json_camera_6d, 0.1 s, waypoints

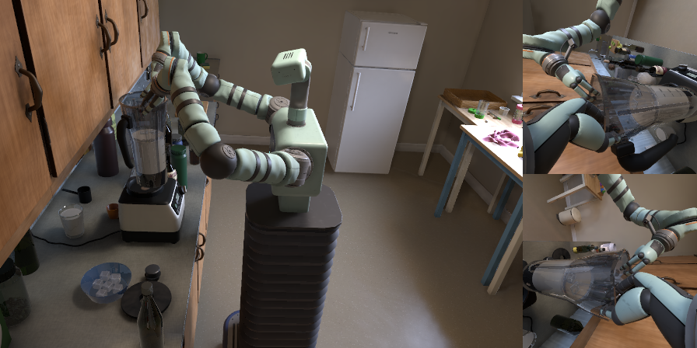R -385 -259 1346, -61 74 27, 24 50 -83, 0, tips 12 36 103, 17 47 104, 1 48 105. L -354 -189 1228, -62 74 28, 23 51 -83, 0, tips 13 -34 104, 18 -43 105, 2 -45 105. Base. Camera 1036, 7 -86 -50
{"right": {"position": [-0.385, -0.259, 1.346], "rotation": [0.754, 0.446, 0.483, 0.238, 0.501, -0.832], "gripper": 0.000, "thumb": [0.012, 0.036, 0.103], "index": [0.017, 0.047, 0.104], "middle": [0.001, 0.048, 0.105]}, "left": {"position": [-0.354, -0.189, 1.228], "rotation": [0.754, 0.448, 0.480, 0.229, 0.506, -0.832], "gripper": 0.000, "thumb": [0.013, -0.034, 0.104], "index": [0.018, -0.043, 0.105], "middle": [0.002, -0.045, 0.105]}, "base": [0.000, 0.000, 0.000]}

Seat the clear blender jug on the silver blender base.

{"right": {"position": [-0.382, -0.262, 1.345], "rotation": [0.753, 0.452, 0.479, 0.230, 0.501, -0.835], "gripper": 0.000, "thumb": [0.015, 0.068, 0.083], "index": [0.016, 0.025, 0.092], "middle": [0.004, 0.034, 0.097]}, "left": {"position": [-0.351, -0.192, 1.228], "rotation": [0.753, 0.449, 0.482, 0.232, 0.504, -0.832], "gripper": 0.000, "thumb": [0.019, -0.071, 0.080], "index": [0.015, -0.018, 0.090], "middle": [0.004, -0.032, 0.098]}, "base": [0.000, 0.000, 0.000]}
